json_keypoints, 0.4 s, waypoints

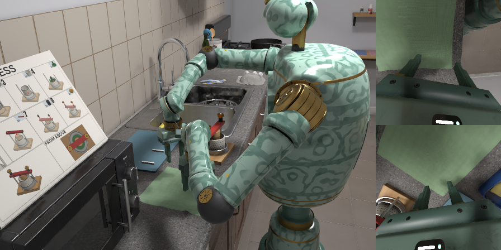R 444 -35 87, -1 0 -100, 77 64 -1, 42. L 332 133 56, 1 1 -100, -90 44 -1, 82. Base. Camera 128 1126 726, 20 -90 -39, -98 -21 -4
{"right": {"points": [445.5, -34.3, 207.0, 420.3, -54.8, 87.3, 468.1, -14.6, 86.6]}, "left": {"points": [330.8, 132.0, 175.7, 286.7, 155.2, 55.3, 377.9, 110.4, 56.1]}, "base": [0.0, 0.0, 0.000]}

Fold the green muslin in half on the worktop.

{"right": {"points": [473.0, -22.6, 200.5, 453.5, -48.6, 80.5, 492.5, 4.0, 80.6]}, "left": {"points": [318.5, 117.5, 179.8, 272.7, 124.0, 59.6, 365.6, 112.2, 60.0]}, "base": [0.0, -0.1, 0.000]}
